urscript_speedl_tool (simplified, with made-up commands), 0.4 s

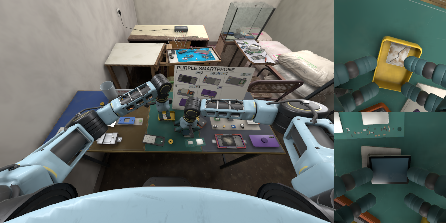R 105 588 279, 0 100 0, -100 0 -7, 35, tips 19 -26 110, 19 26 110, -19 25 110, -19 -25 110. L -25 534 355, 0 100 0, -25 0 97, 27, tips 19 22 109, 19 -21 109, -19 -21 109, -19 21 109. Base. Head 0 55. Camera 593, 0 82 57, 100 0 0

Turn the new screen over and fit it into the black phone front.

right: speedl(in_tool([0.000, 0.000, 0.000, 0.00, 0.00, 0.00]), a=5)
right: rq_move(220)
right: set_thumb([0.000, 0.013, -0.006])
right: set_index([0.000, -0.019, -0.011])
right: set_middle([0.000, -0.010, -0.006])
right: set_ring([0.000, 0.013, -0.006])
left: speedl(in_tool([0.000, 0.000, 0.000, 0.00, 0.00, 0.00]), a=5)
left: rq_move(193)
left: set_thumb([0.000, 0.000, 0.000])
left: set_index([0.000, 0.000, 0.000])
left: set_middle([0.000, 0.000, 0.000])
left: set_ring([0.000, 0.000, 0.000])
set_base([0.000, 0.000, 0.000])
set_head([0.00, 0.00])
